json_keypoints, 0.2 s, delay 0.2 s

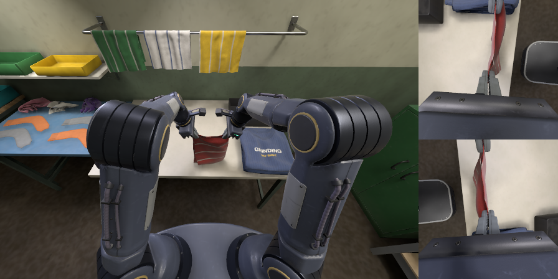R 522 -75 1061, 20 31 -93, 98 0 21, 2. L 525 62 1062, 20 -31 -93, -98 1 -21, 3. Base. Head 0 49. Camera 52 0 1573, 66 0 -75, 0 -100 0
{"right": {"points": [498.4, -112.5, 1172.2, 511.6, -75.4, 1058.3, 533.1, -75.5, 1063.0]}, "left": {"points": [501.2, 99.0, 1173.4, 513.7, 61.9, 1059.4, 535.8, 61.8, 1064.1]}, "base": [0.0, 0.0, 0.000], "head": [-0.001, 0.851]}

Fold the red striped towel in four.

{"right": {"points": [495.9, -112.5, 1173.4, 508.5, -75.4, 1059.3, 531.5, -75.5, 1064.3]}, "left": {"points": [498.7, 99.1, 1174.6, 510.8, 62.0, 1060.5, 534.0, 61.8, 1065.5]}, "base": [-67.0, 0.0, 0.000], "head": [0.001, 0.851]}
